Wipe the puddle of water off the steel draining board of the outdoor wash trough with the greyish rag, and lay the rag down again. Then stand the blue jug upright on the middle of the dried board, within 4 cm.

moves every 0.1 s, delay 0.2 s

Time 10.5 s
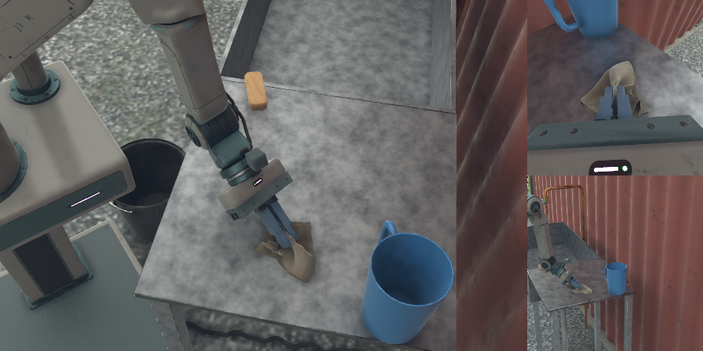C553 R510705369554559441426500432005e457585396

R517501522
R518501521
R519501520
R520500520
R521501519
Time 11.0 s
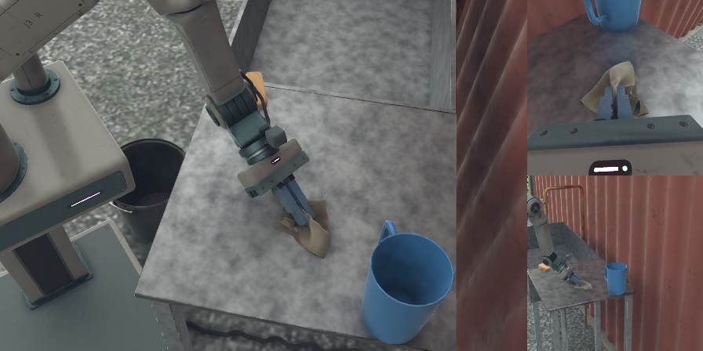C553 R518705380554559441426500432005e458588402

R521501518
R521500517
R520501518
R511501520
R500500520
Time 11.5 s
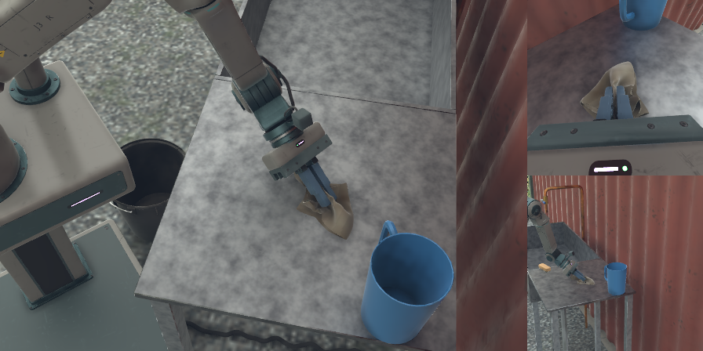C553 R529705389554560441426500432005e460592405

R487500510
R479501497
R475501485
R474501480
R471501478
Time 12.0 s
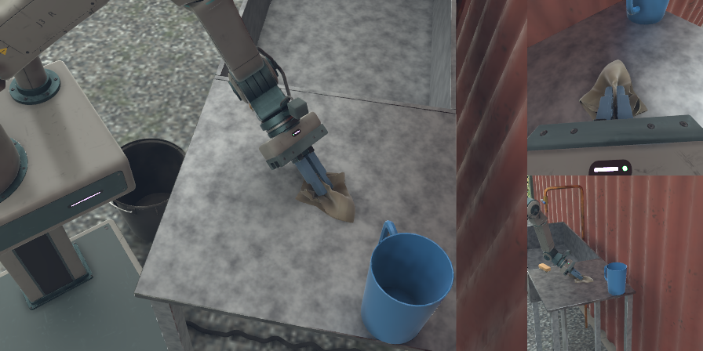C553 R525705393555559441427500432005e460592408

R468500478
R462501479
R457501481
R454501482
R455500483
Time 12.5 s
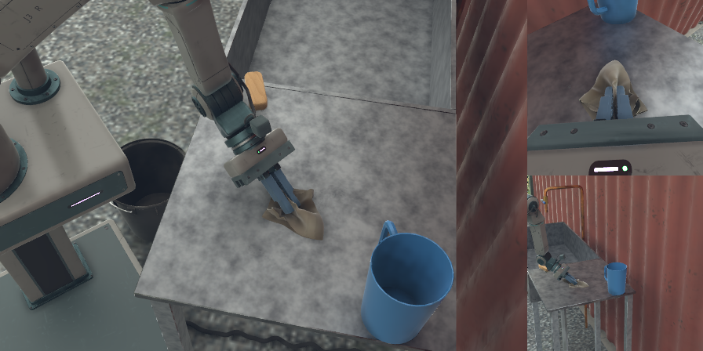C553 R509705384555559441427500432005e457586405

R460500485
R467501488e497497501
R480501492
hold
R498500498
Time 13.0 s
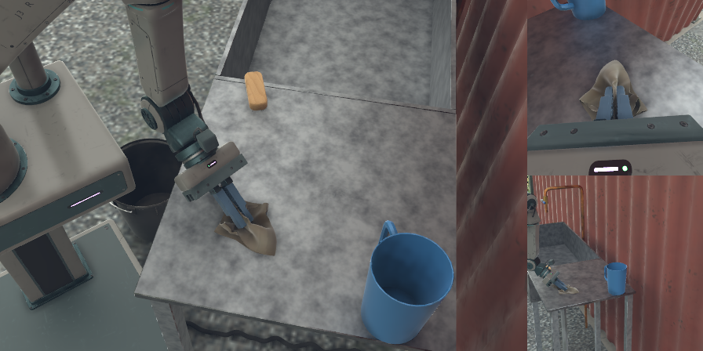C553 R490705377555559441427500432005e454583404

R499500499
R499500499500501500540
hold
R501496499500500500500
R505483495500499500500
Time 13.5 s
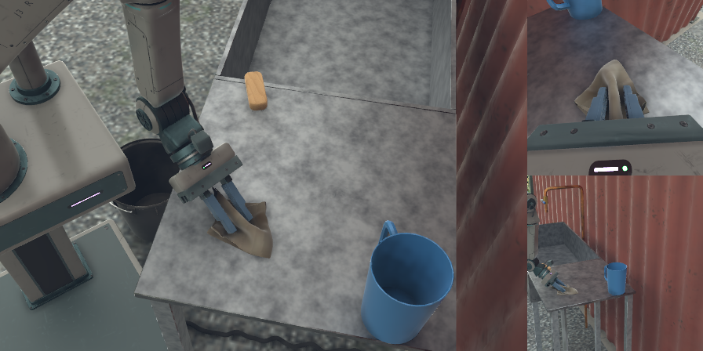C553 R489705376554559441426500432040e454583404

R510470490500497500500
R517461484500496499500
R523459479499495499500
R529460474499493499500
R532462471499492499500
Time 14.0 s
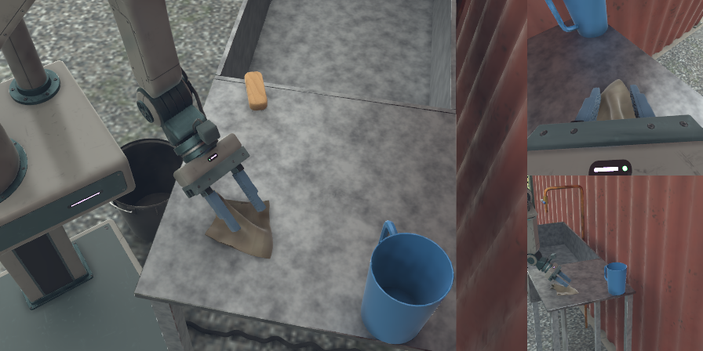C553 R494693372557559443429500429045e446574399

R534464468499492499500
R535466468499492499500
R536468468499492498500
R537470467500492498500
R539475465500492499500
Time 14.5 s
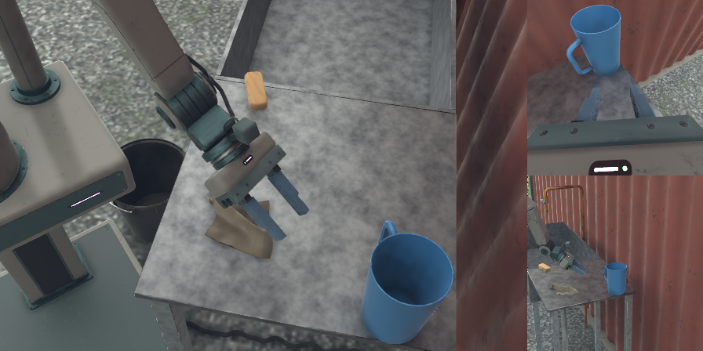C553 R511675356565557450439500421045e434563388

R540481463499493499500e506504482
R541488462499493499500e513510480
R541493463499494499500
R535496468500495499500
R526498476500496499500e509512473
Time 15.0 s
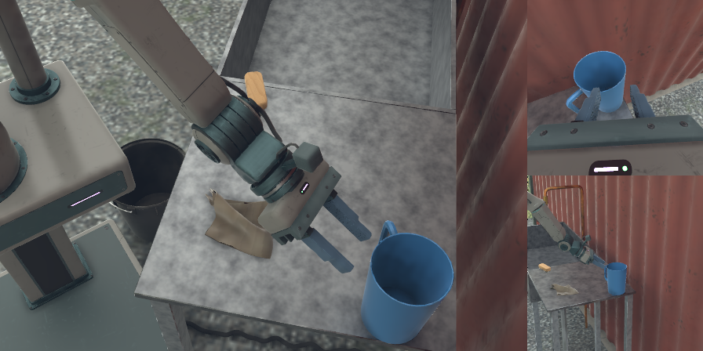C553 R533664336572556459451499413045e436565376

R514499487
R505500495500499499500
hold
hold
hold
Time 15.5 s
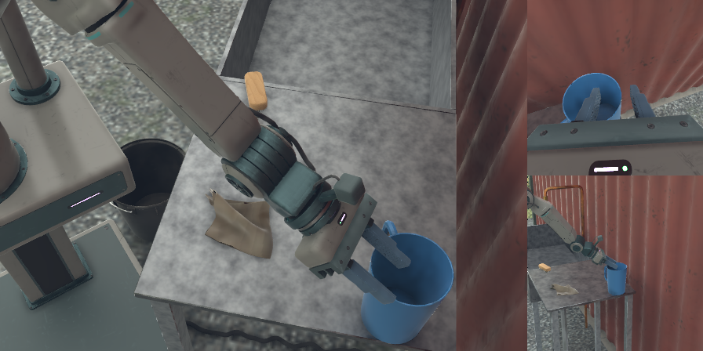C553 R541664329574555461454500411045e438568369

hold
R505508498e505506492
R509517495e511513484
R512523491
R512522492
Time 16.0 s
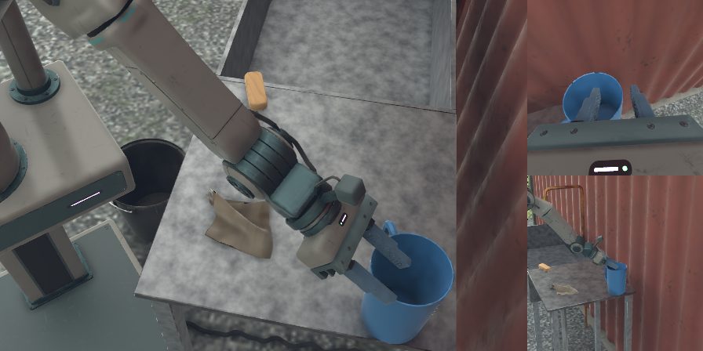C553 R542666329574555461454500411045e439569368

R511519494
R509517494
R505511496
hold
R500499500
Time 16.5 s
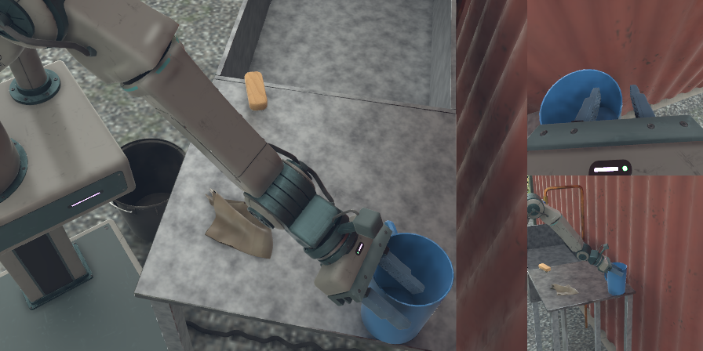C553 R547676325574555461454500411045e446578361

hold
hold
R500500500
R500500500500500500460
R500500500500500500460
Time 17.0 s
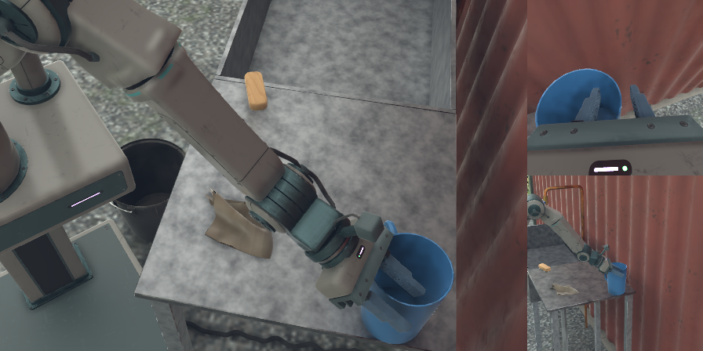C553 R547676325574555461454500411045e447578361

R500500500500500500460
R500500501500500500487
hold
R500500500500500500500
hold
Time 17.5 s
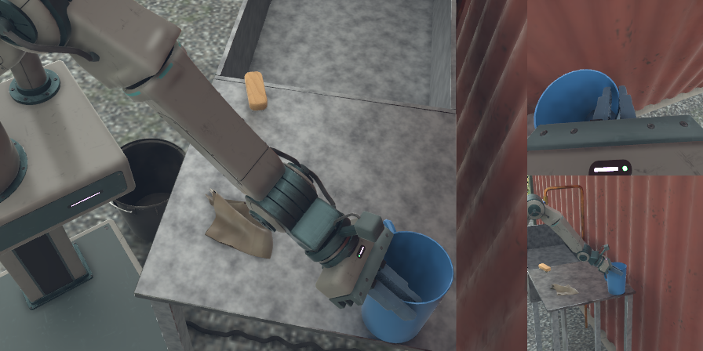C553 R548676325574555461454500411011e447578361

hold
R500497500
R500490500
R496485507
R489485522
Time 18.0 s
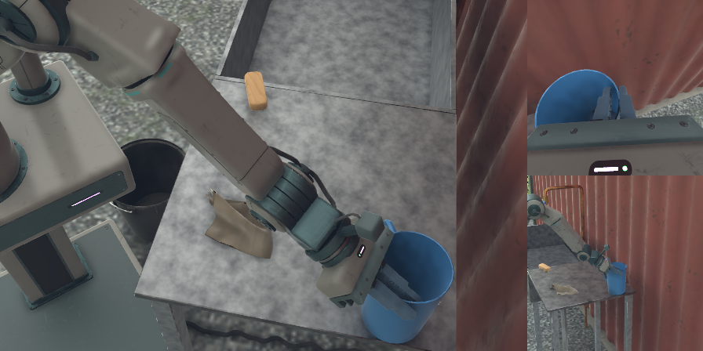C553 R548675325574555462454500411011e446578361

R482489537
R478494547501500500500
R476498551502500500500
R475500553
R474500554502500500500e490487528
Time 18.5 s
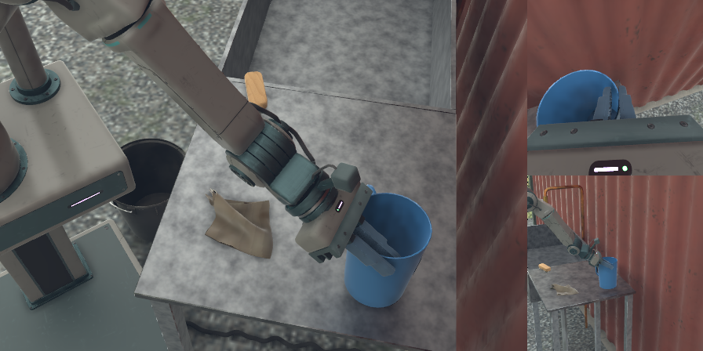C553 R540670341574555462454501411011e441571369

R474501554502500500500e490489528
R475501553502500500500
R476503552
R478504547
R481507539501500500500
